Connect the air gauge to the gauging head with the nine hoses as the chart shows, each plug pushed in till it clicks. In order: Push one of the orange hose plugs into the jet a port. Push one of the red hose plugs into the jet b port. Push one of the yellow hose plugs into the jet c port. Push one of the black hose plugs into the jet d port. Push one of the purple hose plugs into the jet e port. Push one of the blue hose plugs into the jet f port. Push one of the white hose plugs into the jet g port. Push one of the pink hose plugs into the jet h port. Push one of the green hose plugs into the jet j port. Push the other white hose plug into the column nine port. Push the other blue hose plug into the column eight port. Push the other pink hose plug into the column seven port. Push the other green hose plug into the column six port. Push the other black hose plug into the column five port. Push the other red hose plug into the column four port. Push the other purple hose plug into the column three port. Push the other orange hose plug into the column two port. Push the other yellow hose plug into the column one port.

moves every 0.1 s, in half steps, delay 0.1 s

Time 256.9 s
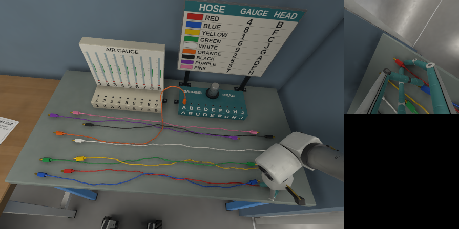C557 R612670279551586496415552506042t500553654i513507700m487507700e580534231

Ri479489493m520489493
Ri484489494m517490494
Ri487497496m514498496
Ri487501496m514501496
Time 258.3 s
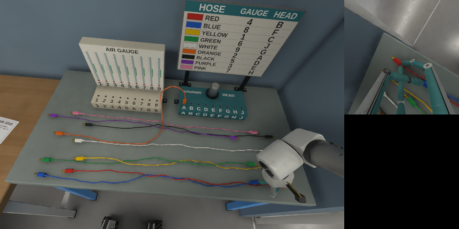C557 R611666281549587495414550508033t500553654i507501699m493501699e579533230

R445400566508522541500
R433402581511530555500
R425412591515532564500
R416428597520536569500
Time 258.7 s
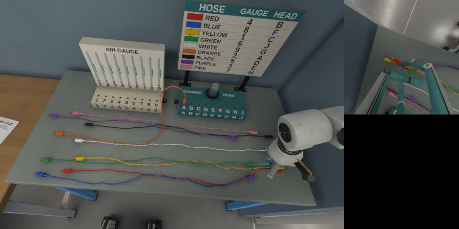C557 R600651293525597495406526523033t500553654i507501699m493501699e581531222

R411442603524538570500
R407456604528538569500
R406468602532536567500
R405480602535536564500
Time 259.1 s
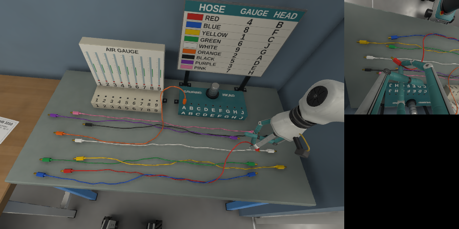C557 R582642313484598508412482544033t500553654i507501699m493501699e586541221

R401492603539538561500
R397502604543538560500
R396512602546538557500
R400518599547536553500
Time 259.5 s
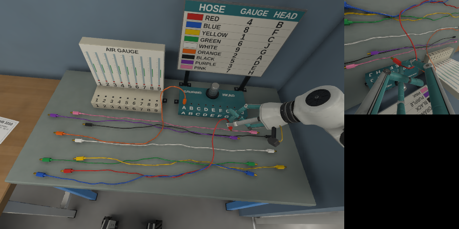C557 R562639333455582535437443552033t500553654i507501699m493502699e591554220

R403524596546534547500e513584505
R418526582540530538500e506566515
R437528564529524526500e501554522
R450526551522518517500e498546525
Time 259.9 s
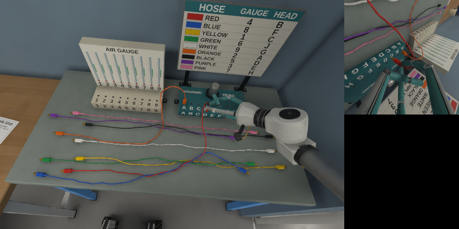C557 R547641352445556562465417544033t500553654i507501699m493502699e593567222

R454524548517512512500e494534536
R452528548512508509500e486512555
R453530546508506506500e480494564
R463526537e479486558
